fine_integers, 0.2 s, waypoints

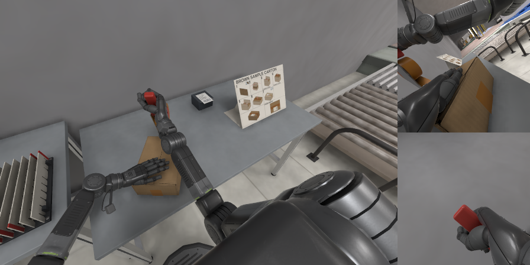R 609 -122 366, 79 58 19, 45 -76 46, 0, tips 27 51 114, 21 44 91, 6 33 76, -8 26 73, -20 26 72. L 445 -44 47, 0 -45 -89, 1 89 -45, 28, tips 51 -105 74, 27 -143 97, 4 -153 102, -18 -145 98, -40 -123 85. Base. Head -32 46. Camera 61 -43 700, 58 -37 -72, -53 -85 0
60943,-12227,36587,-16374,-10246,-23296,0,2724,5117,11412,2076,4357,9133,568,3255,7611,-844,2639,7309,-2042,2608,7166,44472,-4438,4660,-95,-30521,7337,2831,5077,-10474,7444,2658,-14304,9685,422,-15307,10182,-1774,-14469,9753,-4003,-12315,8519,0,0,0,-5601,8034

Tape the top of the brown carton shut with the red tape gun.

54693,-7876,33913,-14904,-12215,-25553,0,2977,6648,10503,1976,3688,8489,604,3182,7145,-820,2642,7094,-1927,2453,6506,44302,-4142,3977,-47,-30541,7024,2551,5059,-10524,7538,2635,-13935,10142,412,-14979,10553,-1767,-14199,10094,-3923,-12296,8504,-33,8,5,-5576,8028
